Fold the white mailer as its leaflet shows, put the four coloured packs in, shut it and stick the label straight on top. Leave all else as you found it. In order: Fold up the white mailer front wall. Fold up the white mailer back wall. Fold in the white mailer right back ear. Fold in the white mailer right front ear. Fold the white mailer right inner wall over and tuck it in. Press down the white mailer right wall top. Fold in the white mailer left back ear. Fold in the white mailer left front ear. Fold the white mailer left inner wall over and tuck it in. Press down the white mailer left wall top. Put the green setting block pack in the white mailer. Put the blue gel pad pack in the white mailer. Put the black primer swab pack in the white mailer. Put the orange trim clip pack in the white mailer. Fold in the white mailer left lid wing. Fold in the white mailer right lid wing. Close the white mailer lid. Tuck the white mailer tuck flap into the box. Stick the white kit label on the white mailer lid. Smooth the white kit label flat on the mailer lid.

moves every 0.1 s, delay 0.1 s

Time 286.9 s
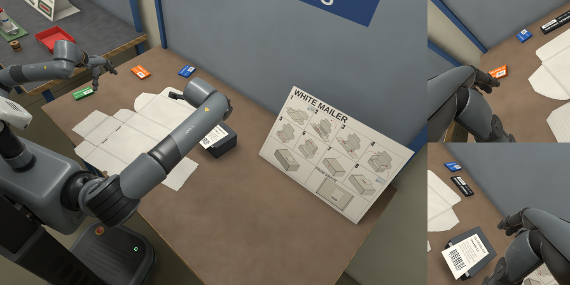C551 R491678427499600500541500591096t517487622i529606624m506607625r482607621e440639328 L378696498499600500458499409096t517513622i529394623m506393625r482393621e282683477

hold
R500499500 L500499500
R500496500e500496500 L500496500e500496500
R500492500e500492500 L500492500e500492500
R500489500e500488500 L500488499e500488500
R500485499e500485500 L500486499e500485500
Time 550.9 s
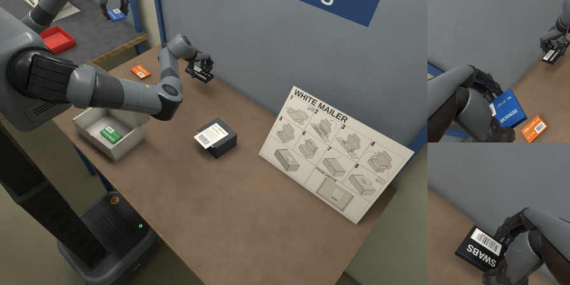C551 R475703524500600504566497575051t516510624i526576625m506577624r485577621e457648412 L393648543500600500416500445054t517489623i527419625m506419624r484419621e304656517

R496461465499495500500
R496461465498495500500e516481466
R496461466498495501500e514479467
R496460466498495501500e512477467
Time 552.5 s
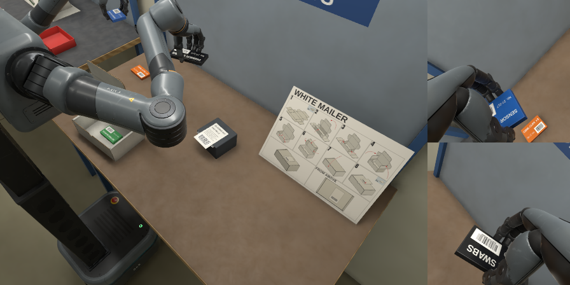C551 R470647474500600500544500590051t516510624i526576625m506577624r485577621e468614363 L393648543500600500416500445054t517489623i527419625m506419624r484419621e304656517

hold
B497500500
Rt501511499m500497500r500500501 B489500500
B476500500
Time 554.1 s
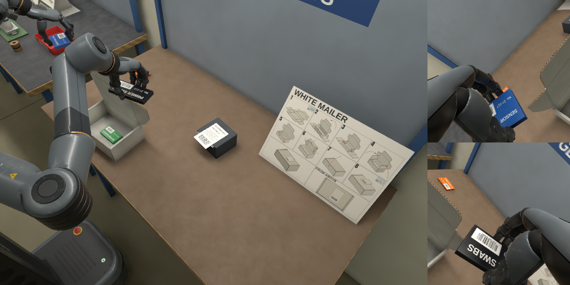C551 R428646427500600500544500590051t516510623i526576625m506577625r485578622e426614315 L351647496500600500416500445054t517489623i527419625m506419624r484419621e262656469

hold
hold
hold
hold
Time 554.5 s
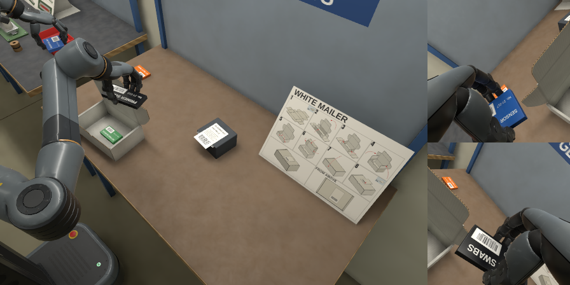C551 R424647423500600500544500590051t516510623i526576625m506577625r485578622e422614311 L347648492500600500416500445054t517489623i527419625m506419624r484419621e259656465

hold
hold
hold
hold
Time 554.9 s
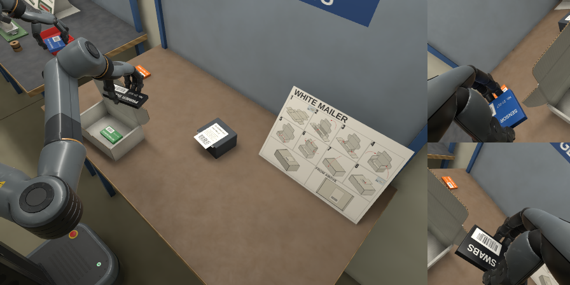C551 R425647423500600500544500590051t516510623i526576625m506577625r485578622e422614312 L347648492500600500416500445054t517489623i527419625m506419624r484419621e259656465

hold
hold
L505513482500498500500
L510527465500496500500
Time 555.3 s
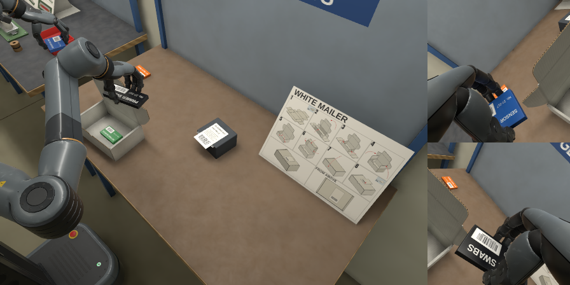C551 R425647423500600500544500590051t516510623i526576625m506577625r485578622e422614312 L348648492500600500416500445054t517489623i527419625m506419624r484419621e259656465

L513534457500495500500
L514533458500495500500
L514534460500495500500
L515534462500494500500
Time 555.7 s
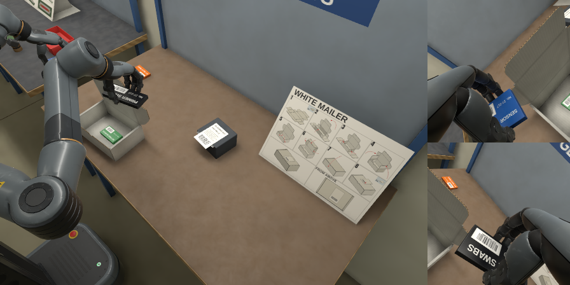C551 R425647423500600500544500590051t516510623i526576625m506577625r485578622e422614312 L353661476500600500421500439053t517489623i527419625m506419624r484419621e258662460

L518535465500494500500
L521535469500495500500
L524536473500495500500
L528537476500494500500
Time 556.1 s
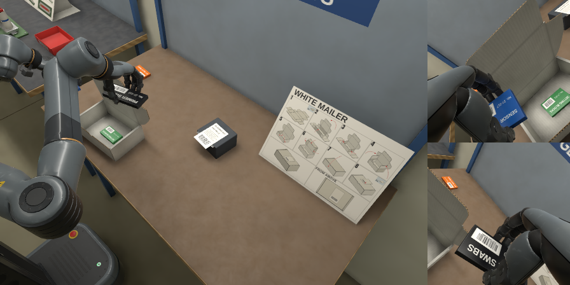C551 R425647423500600500544500590051t516510623i526576625m506577625r485578622e422614312 L361676462500600500426500432053t517489623i527419625m506419624r484419621e262668454

L531538479500494499500
L532538483500495499500
L531539486500495500500e524505490
L528539490500495500500e522503491
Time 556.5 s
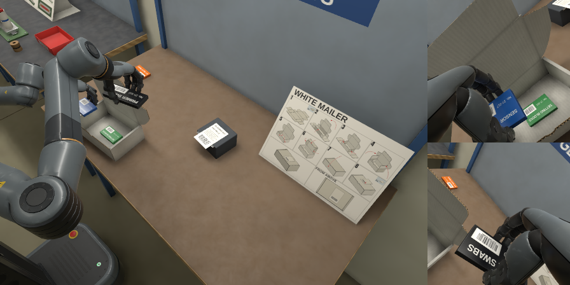C551 R425647423500600500544500590051t516510623i526576625m506577625r485578622e422614312 L374692453500600500433500426053t517489623i527419625m506419624r484419621e272672448

L522540496e515503492
L517540501e509503494
L511539505e504502496
L507537506e502502496
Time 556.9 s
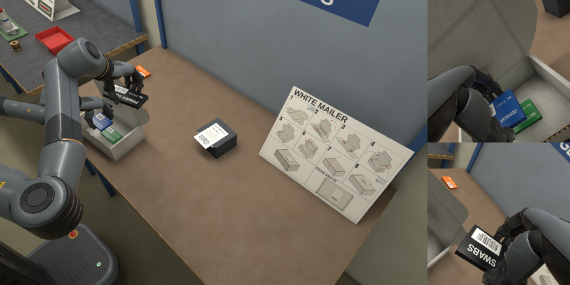C551 R425647423500600500544500590051t516510623i526576625m506577625r485578622e422614312 L384709450499600500436500423053t517489623i527419625m506419624r484419621e280673445

L503532505e500502497
Rr500498499 L501527504e499501497
L500521502e499501497
L500515501e500501498
